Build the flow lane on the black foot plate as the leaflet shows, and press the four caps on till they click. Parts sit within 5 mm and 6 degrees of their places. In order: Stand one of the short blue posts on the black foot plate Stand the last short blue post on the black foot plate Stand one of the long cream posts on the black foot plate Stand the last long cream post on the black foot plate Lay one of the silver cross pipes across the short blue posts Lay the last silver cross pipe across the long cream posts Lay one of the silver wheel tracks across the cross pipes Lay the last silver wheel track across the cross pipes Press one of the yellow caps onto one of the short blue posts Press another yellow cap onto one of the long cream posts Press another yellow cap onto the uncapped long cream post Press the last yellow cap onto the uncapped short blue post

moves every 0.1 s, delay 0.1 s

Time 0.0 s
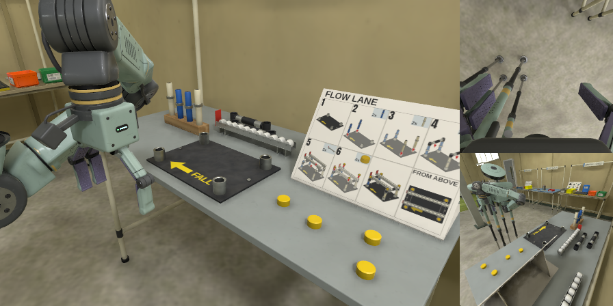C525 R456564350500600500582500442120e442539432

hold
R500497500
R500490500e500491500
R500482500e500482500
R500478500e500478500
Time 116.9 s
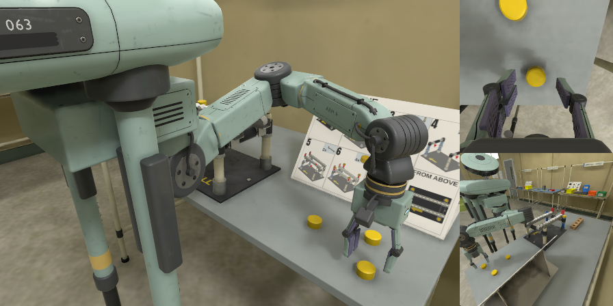C525 R566612366500600500570500428062e529545448

R499514500
R500507500
R500502500
hold
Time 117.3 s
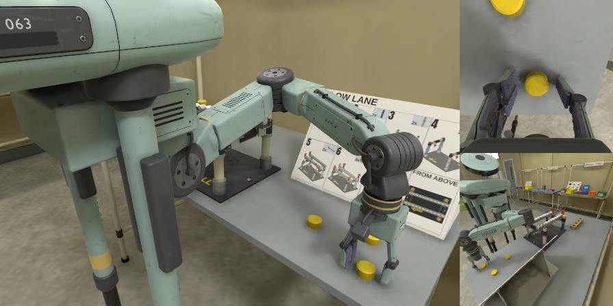C525 R566618366500600500569500428062e530547449

hold
R500500500500500500460
R500500500500500500460
R500500500500500500460
R500500500500500500460
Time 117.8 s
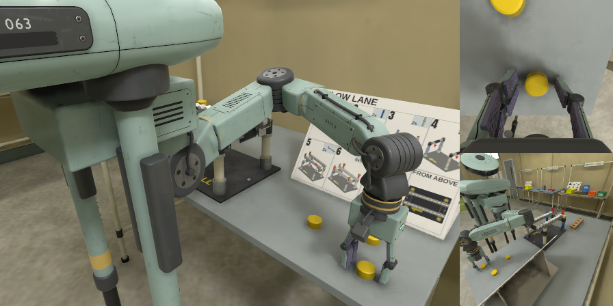C525 R566618366500600500569500428050e530547449

R500500500500500500460
R500500500500500500460
hold
hold
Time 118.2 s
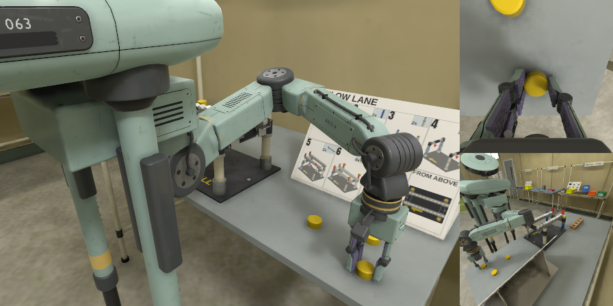C525 R566618366500600500569500428034e530547449

hold
hold
R500493500
R500482500
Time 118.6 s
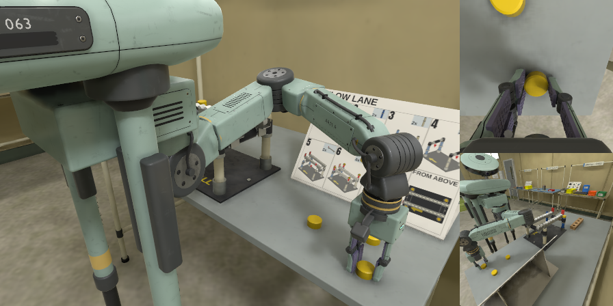C525 R566617366500600500569500428034e529547449

R498469502
R495457506e488478502
R490450511
R485450516
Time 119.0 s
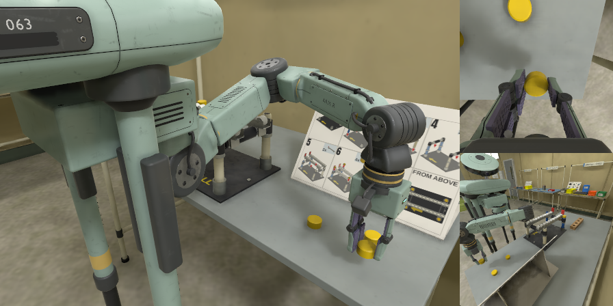C525 R564599369501600500569499428033e524539450

R480454522
R476459526
R473463529
R470466532
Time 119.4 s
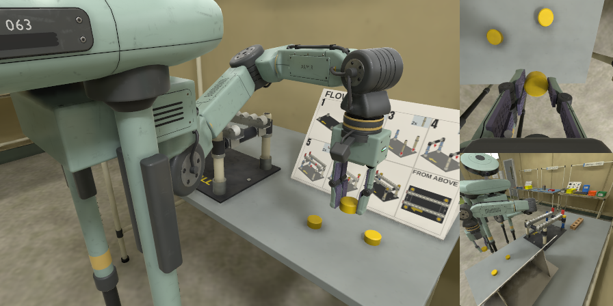C525 R555583377501600500569499428033e514534455

R468469534e458497520
R467471535
R466474536
R465476537e454506516
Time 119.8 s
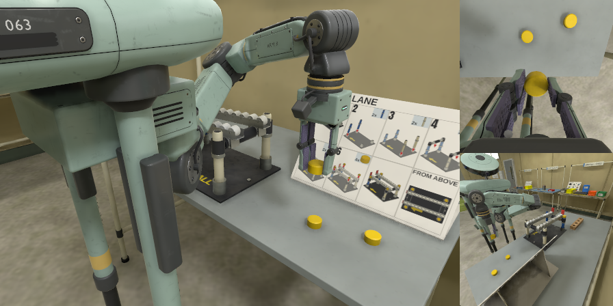C525 R541569391501600499569499428033e496534464

R464479538e443499512
R464481539e435494506
R463484539e426492500
R462487540e427497495
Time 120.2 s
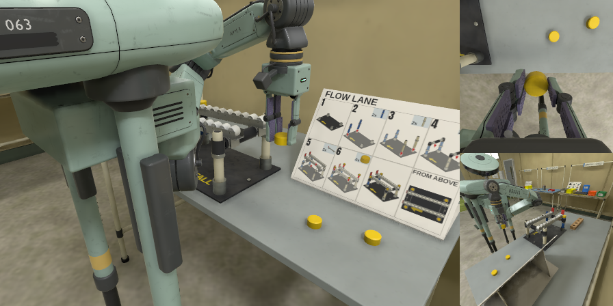C525 R523560410501600500569499428033e464533468

R463490540e430501490
R462492541e427502483
R461495542e427501475
R461497541e432501469
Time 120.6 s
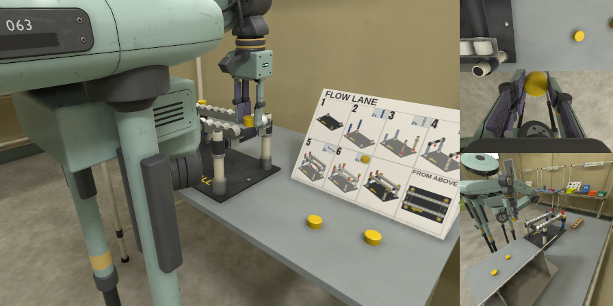C525 R509556424501600499569499428033e441534464

R463498539e440501467
R467498536e453500468
R474501528e464498471
R482504520e474496475
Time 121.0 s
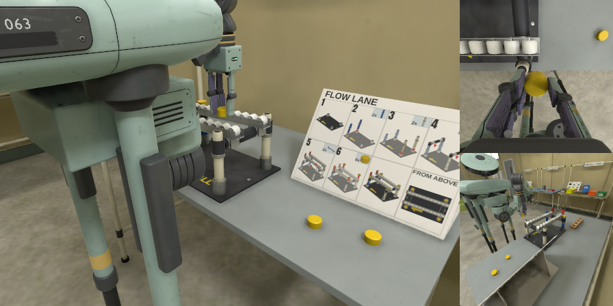C525 R493556441500600499569499428033e412535447

R490504511e485495483
hold
R499501501
hold
